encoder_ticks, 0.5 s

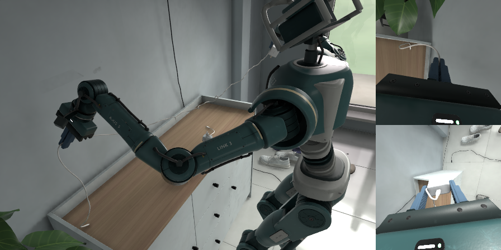R joints 132 105 -93 90 77 -99 -120, 319 -663 382, 45 -15 -88, -88 -22 -41, 53. L joints 71 56 -33 73 44 -90 -92, 595 545 388, 56 30 -77, 82 -9 56, 3. Torso joints 401. Base. Camera -104 895 809, 49 -71 -50, -84 -53 -8
3554,3243,992,3070,2930,916,684,53,2859,2687,1676,2883,2554,1021,996,3,401,0,0,2048

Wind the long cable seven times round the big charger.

3552,3240,998,3051,2927,917,666,44,2858,2687,1677,2883,2554,1022,996,4,401,0,0,2048
